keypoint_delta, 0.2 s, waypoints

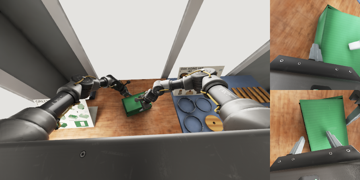R 36 744 316, -38 93 3, -35 -17 92, 74. L -42 781 442, 53 85 0, 33 -21 -92, 0. Base. Camera 849, 0 84 54, 100 0 0

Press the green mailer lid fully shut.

R496506510511494476510515478 L500500500502499495499501504 B500500500
